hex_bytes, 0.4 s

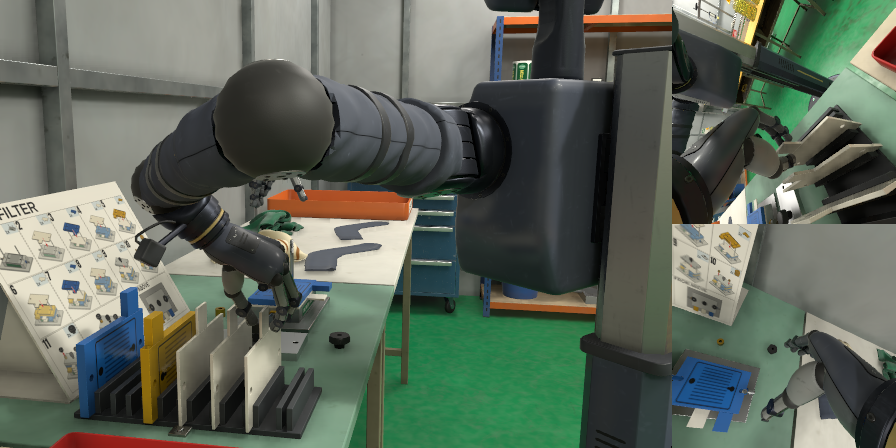R -123 177 1351, 10 98 -17, -91 16 38, 96, tips 15 -12 123, 21 106 124, 4 106 125, -13 107 122, -28 104 102. L -94 267 815, 7 91 42, -99 0 17, 18, tips 15 -30 124, 24 -63 125, 6 -63 125, -10 -40 66, -22 -39 60. Base. Camera 398, 0 17 99, 100 -1 0

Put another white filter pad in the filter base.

800800800800800800000800800800800800800800800800800800800800800800800800800800800800DEB8067AF8027FF834800800834801800800800800800800800800800
